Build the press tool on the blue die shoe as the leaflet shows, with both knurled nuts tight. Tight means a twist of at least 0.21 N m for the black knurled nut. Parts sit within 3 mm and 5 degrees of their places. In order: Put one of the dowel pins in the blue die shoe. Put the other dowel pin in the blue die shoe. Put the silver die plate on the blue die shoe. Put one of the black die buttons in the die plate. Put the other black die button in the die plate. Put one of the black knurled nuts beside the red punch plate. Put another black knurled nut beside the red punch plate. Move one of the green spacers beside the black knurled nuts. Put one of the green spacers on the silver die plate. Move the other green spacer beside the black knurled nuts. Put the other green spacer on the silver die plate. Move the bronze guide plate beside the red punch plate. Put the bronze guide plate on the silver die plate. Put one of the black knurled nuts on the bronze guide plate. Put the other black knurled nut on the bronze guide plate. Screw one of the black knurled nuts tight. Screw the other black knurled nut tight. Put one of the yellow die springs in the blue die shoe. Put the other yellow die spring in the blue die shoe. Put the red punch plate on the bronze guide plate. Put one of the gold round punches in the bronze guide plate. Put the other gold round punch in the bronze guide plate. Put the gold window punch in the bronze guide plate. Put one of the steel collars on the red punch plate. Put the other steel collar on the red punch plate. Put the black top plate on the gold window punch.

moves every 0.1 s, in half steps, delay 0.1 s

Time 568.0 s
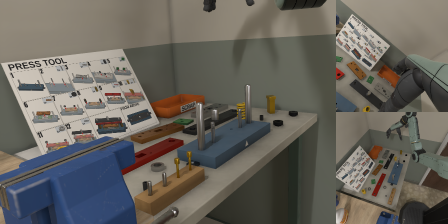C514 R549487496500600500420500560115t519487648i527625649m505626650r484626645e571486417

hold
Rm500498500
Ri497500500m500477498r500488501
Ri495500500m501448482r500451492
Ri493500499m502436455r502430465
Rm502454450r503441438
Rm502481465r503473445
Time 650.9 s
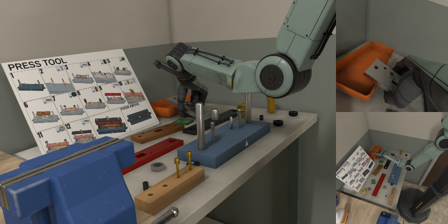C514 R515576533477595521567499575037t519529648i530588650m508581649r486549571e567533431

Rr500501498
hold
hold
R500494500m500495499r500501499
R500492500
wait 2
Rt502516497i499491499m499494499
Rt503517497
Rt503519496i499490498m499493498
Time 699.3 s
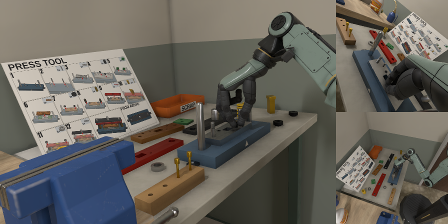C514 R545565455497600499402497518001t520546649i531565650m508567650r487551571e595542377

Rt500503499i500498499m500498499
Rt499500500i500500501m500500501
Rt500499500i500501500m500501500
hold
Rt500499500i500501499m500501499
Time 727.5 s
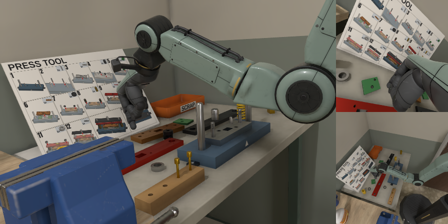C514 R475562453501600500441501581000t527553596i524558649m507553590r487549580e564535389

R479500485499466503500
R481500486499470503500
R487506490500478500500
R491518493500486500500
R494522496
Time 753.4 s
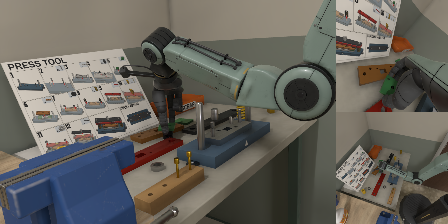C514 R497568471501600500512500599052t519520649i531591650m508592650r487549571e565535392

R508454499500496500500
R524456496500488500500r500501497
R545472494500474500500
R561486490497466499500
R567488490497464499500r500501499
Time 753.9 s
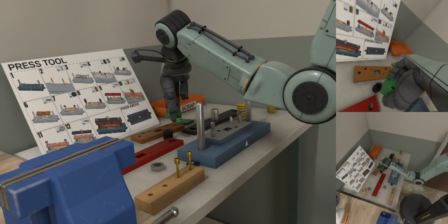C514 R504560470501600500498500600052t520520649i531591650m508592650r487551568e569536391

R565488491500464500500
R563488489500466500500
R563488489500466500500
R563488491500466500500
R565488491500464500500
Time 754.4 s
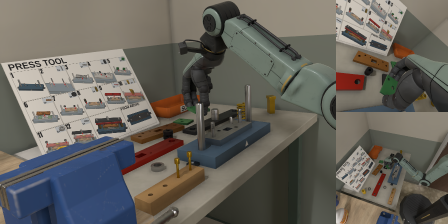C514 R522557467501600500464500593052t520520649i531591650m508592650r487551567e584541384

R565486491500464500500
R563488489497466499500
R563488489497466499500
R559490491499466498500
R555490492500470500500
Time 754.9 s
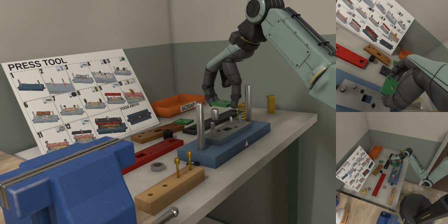C514 R540553465500600500435500576052t520520649i531591650m508592650r487551567e592542379

R543500493497478499500
R526514496497486499500
R511518500499494498500
R504512500499498498500
R502504499
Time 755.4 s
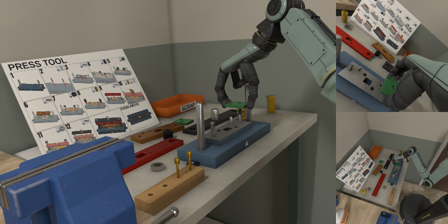C514 R548555464501600500424501565052t520520649i531591650m508592650r487551567e594542377

hold
hold
hold
R498502501502500499500
R497506499506502498500
R499508498
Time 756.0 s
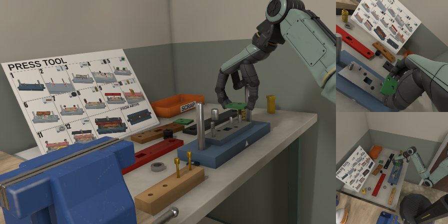C514 R548556464501600500424501565052t520520649i531591650m508592650r487551567e594542377

R499506498503500501500
R499508498
R499510498
R500506500
hold
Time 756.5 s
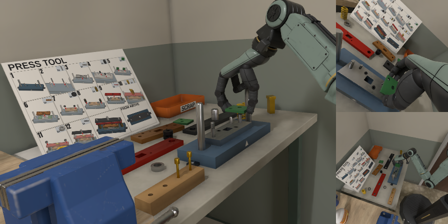C514 R548559463501600502424499565052t520520649i531591650m508592650r487551567e595542374

hold
R500510500
R500522500
R502528499499500498500
R502526499
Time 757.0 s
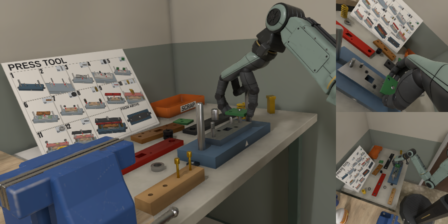C514 R548561463501600502424499565052t520520649i531591650m508592650r487551567e595542373

R499522498
R499516498
R500508500
hold
hold
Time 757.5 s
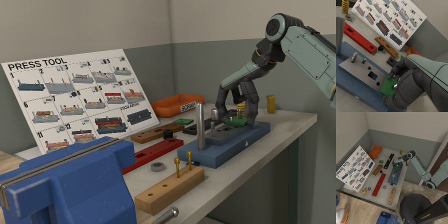C514 R548567463502600502424500565052t520520649i531591650m508592650r487551567e596542371

hold
Rt501512499i499494500m500494499
Rt500501500i500499500m500499500
Rt500499500i500501500m500501500
hold
Rt500500499i500501500m500501500
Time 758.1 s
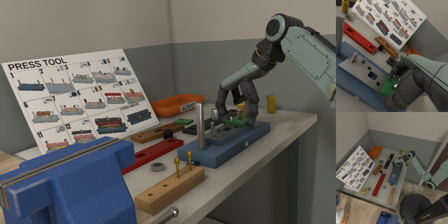C514 R548567463502600502424500565055t520518649i531592650m508593650r487551567e596542370

Rt500499500i500501500m500501500
Rt500495500i500505500m500505500r500500501
Rt500494500i500506500m500506500r500498506
Rt500497500i500504500m500504500r500497508
Rr500497508
R500492500r500499506
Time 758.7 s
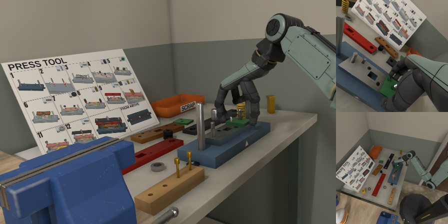C514 R548566463502600502424500565067t519513648i531599650m508599650r487549572e596542371

R500474500r500500504
R500460500
R500454500r500500502
R499456498
R500464500
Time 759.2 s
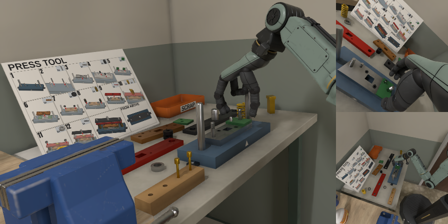C514 R548559463502600502424500565066t519513649i531599650m508599650r487548579e595542374

R502478499
hold
R500498500
hold
hold
hold
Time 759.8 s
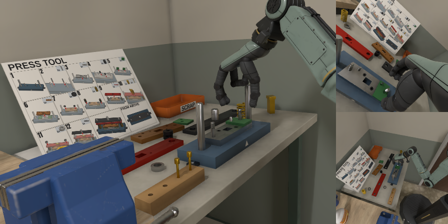C514 R548554463502600502424500565066t519513649i531599650m508599650r487548580e594542377

Rt500501500i500501500
Rt519511501i501512499m500505501r500500501
Rt550534493i502534493m500520502r500499518
Rt563561474i503557478m499551496r496531556
Rt544579454i503556470m498566481r492592555
Rt496581446i502536475m498554476r492616519
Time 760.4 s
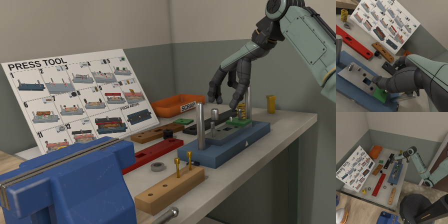C514 R548554463502600502424500565065t581558634i533646637m508637651r485560623e594542377

Rt481552464m498527482r496588483
R500500500t487520485i500504495m499512489
Rt497499502i495490510m499498501r499511490
Rt499482512i488455531m499454522r500477515
Rt487467516i489416534m500396508r504420519
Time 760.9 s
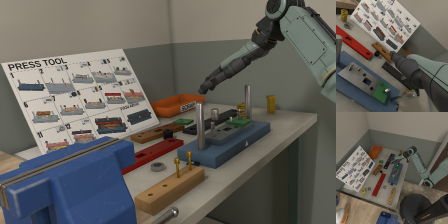C514 R548554463502600502424500565031t572619593i532664624m505675630r478668622e594542377

Rt473453509i495404518m502389464r508387480
Rt463450495i499438502m503429441r508413440
Rt472467490i500473496m502477457
Rt484482494
Rt492496496i501497499m500499496r500500493
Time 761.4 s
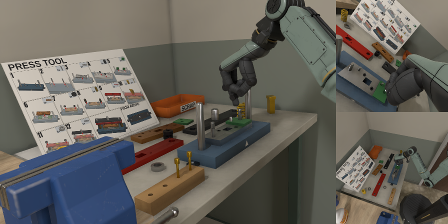C514 R548554463502600502424500565000t535556602i522562650m508553592r487548583e594542377

R497498503t497499498r500500498
R489488515t498499498
R476482531
R459494553500498500500t499501498
R445512572500496500500t499501498
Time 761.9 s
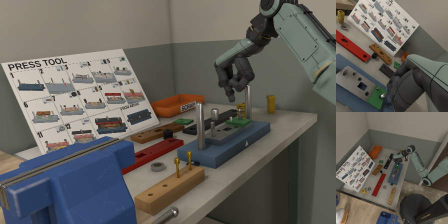C514 R544551468502600502424500565000t528551599i524557649m507552590r487548580e592542382

R438520582498496501500t499502498
R436520582t499502498
R436518582501498502500
R436518582502496504500
R437518584502496504500
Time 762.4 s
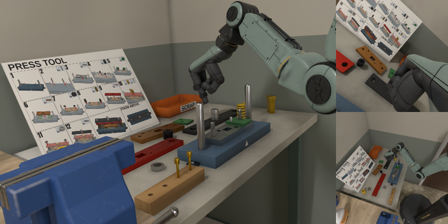C514 R527556490502600500422502563000t527552598i524557649m507552590r487548580e583536401

R438520582
R442518576503498501500
R450518564503498501500
R467522542503498503500
R485526521
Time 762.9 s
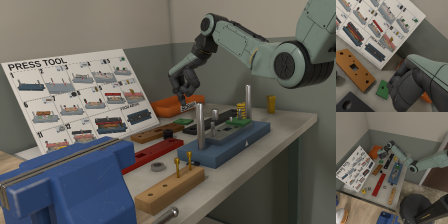C514 R511562510502600499420502560000t527552598i524557649m507552590r487548580e573526419

R495520509
R499510503501500502500
hold
hold
hold
R502516499
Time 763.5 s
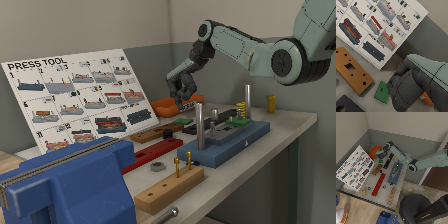C514 R510565512500600500420500560000t527552598i524557649m507552590r487548580e572525421

R502534499
R500540500
R500536500
R500526500
R500516500
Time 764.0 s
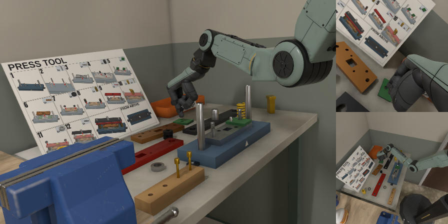C514 R510574512500600500420500560000t527552598i524557649m507552590r487548580e573526420

R500510500
R500508500
R500508500i499502501
hold
Rt500501499
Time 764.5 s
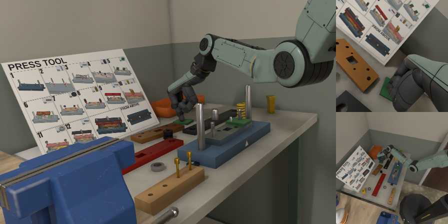C514 R510575512500600501420500560000t527552598i523556649m507552590r487548580e573526420

R502508499
Ri500502501
R506508504i499503501
R511508511
R515508515
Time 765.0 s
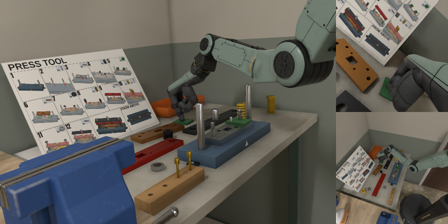C514 R510575512500600501420500560000t527553597i523556649m507552590r487548580e573526420

R515508515i499504501
R515510515
R512510514
R512508514i499505501
R512508513
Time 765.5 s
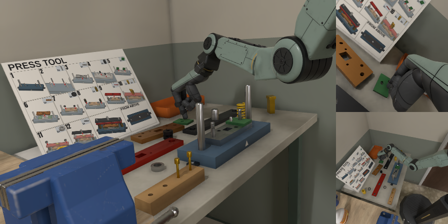C514 R514575517500600500420500560000t527552597i523556648m507552590r487548580e574524424

R507508508i499506502
R503506503
R502492499
R502476499
R501466502i500499500
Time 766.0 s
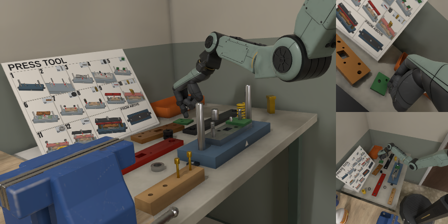C514 R515574518500600500420500560000t527553597i522561650m507552590r487548580e574523424

R500466500i501496499
R500478500
hold
R500500500
hold
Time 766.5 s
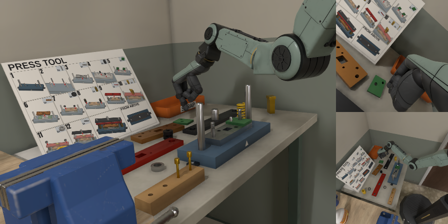C514 R515568518500600500420500560000t527553597i523558649m507552590r487548580e574523425

R498500496
R488500481
R475502465
R465504452
R462504451
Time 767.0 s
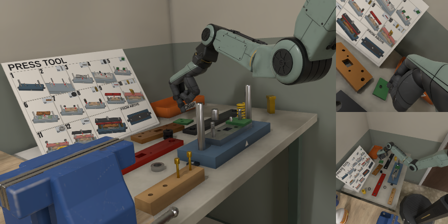C514 R511568513500600500420500560000t527553597i523558649m507552590r487548580e573524422

R472514464
R485524480
R494528492
R499526498
R500522500
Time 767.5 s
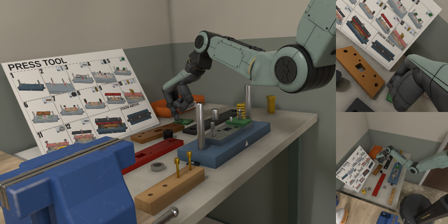C514 R506573506500600500420500560000t527553597i523558649m507552590r487548580e572528416

R500518500
R500510500
hold
R504500505
R509500511
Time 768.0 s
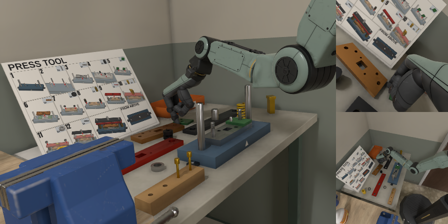C514 R506577506500600500420500560000t527553597i523558649m507552590r487548580e572528416

R511500515
R509500516
R509498516
R511498515
R510500513
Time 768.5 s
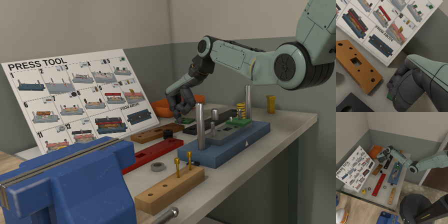C514 R508576510500600500420500560000t527553597i523558649m507552590r487548580e573527418

R510500513
Ri499499500
R502498504
R499484498
R498468496i500499500
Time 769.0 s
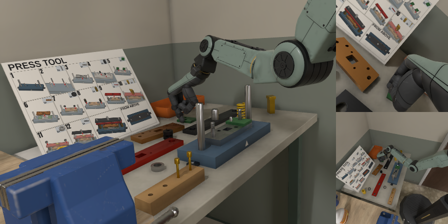C514 R510576512500600500420500560000t527553597i523557649m507552590r487548580e573526420

R496462495i500501500
R496468495
R499482498i500501500
hold
hold
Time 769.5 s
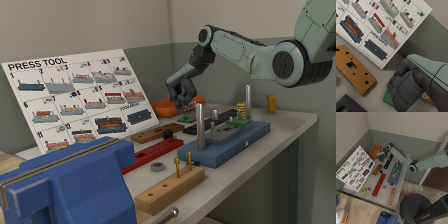C514 R509569511500600500420500560000t527552597i523556648m507552590r487548580e573526420

R500500500
Ri499503501
Rt500502506i498512503
Rt497491534i497527505
Rt494463551i496549503
Rt493440541i498558497
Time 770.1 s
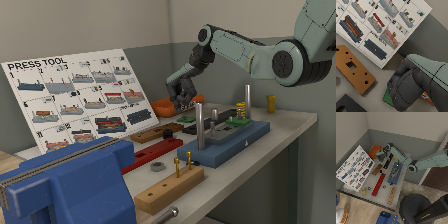C514 R509569511500600500420500560000t526553608i522566651m507552590r487548580e573525420

Rt496448517
Rt498469501i500524495
Rt500487498
hold
hold
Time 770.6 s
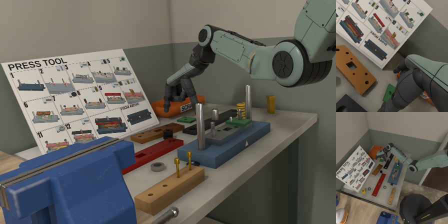C514 R509569511500600500420500560079t519489648i520623649m507552590r487548580e573525420

R500486500500508500500t500501501i500498501
R503474501500514500500t500505501i500494501
R503480503500522500500t500509501i500491501
R502494506500532500500t500511501i500491501
R502500506500536500500t500509500i500491500
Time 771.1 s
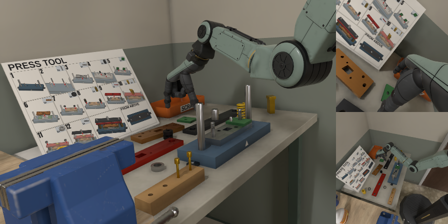C514 R510565512500600500427500568074t520491648i520618650m507552590r487548580e572526419

R502502504502536499500t500507500i500490500
R504502505502536499500t500504498i500489499
R504502505500534500500t500503498i500489493
R502502506500534500500t499506500i500490488
R502502506502536499500t500507500i502491484
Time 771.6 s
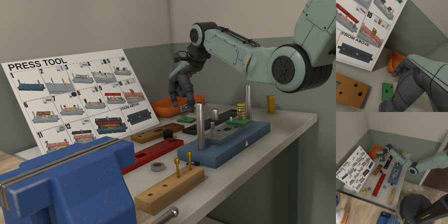C514 R511565513500600500457500590052t520504649i520598646m507552590r487548580e570527415

R502500506502536499500t500509495i501497492
R504502505500534500500t501510488i501497494
R503502503500534500500t501511482
R504502505499536498500t501510494i501495496m500500499r500500499
R502502506499536498500t499498502i500500499r499500500
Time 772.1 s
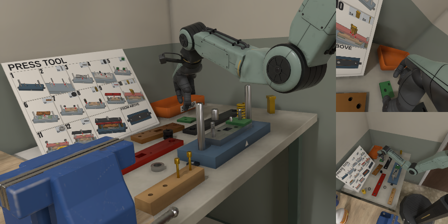C514 R512566515499600500490500599031t521520634i522590632m507552590r487548580e566526415

R502502506502534499500t500500497r499500500
R504500505502534499500r500500501
R504500505499536498500
R504502505499536498500t500501497
R502502506500536500500
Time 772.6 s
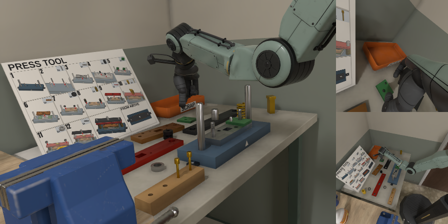C514 R513566516500600500521500598030t521522631i522590631m507553589r486548580e561523417

R502502504500534500500
R502500506500534500500
R504502505499532498500
R503504503499528498500
R501514502500518500500
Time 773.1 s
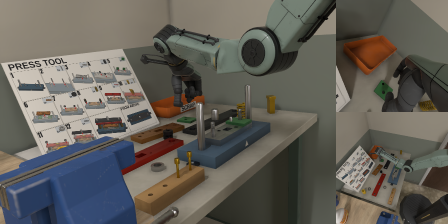C514 R514567517500600500551500586029t521523630i522590631m507553589r487548580e555517422

R501522502500510500500
R501516502
R500508500
R500504500500500500500
hold
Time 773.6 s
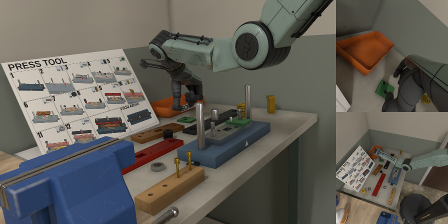C514 R514571518500600500560500580029t521523630i522590631m507553589r487548580e553515423

R500498500
hold
R499504498
R502520499
R502536499
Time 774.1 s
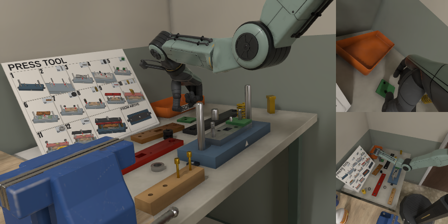C514 R514573518500600500560500580029t521523630i522590631m507553589r487548580e553515423

R502542499
R500536500
R500526500
R500518500
R500510500
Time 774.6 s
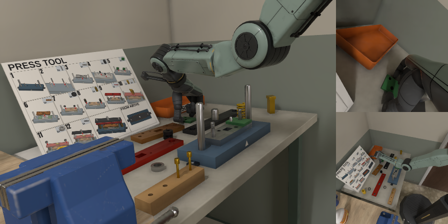C514 R514581518500600500560500580029t521523630i522590631m507553589r487548580e553514424

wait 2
Rt501501499i500499500
Rt501504499i501495500
hold
Rt500501500i500495500
Rt500501499i500498499r500500499
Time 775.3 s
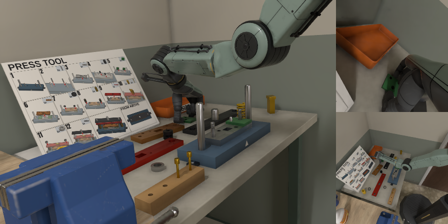C514 R514582518500600501560499580026t522524629i522586631m507553589r487548580e552514424

Rt501506498i501495498m500500498r500500497
Rt501510498i501492497m501500496r500500496
Rt501510498i502491497r500500496
Rt501511498i502490497m500500496r500500496
Rm500500496r500500497
R500502500m500500496r500500497
